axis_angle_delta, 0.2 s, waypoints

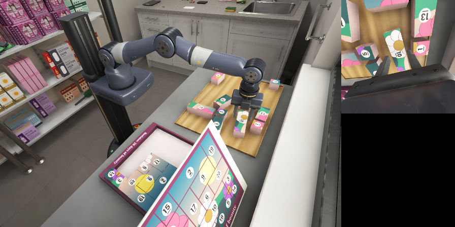R 742 58 72, 0 0 -100, 98 19 0, 49. Base. Camera 843 -542 653, -46 55 -69, 82 56 -10

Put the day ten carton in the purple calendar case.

position: 0.0 -0.1 0.0
base: 0.0 0.0 0.0
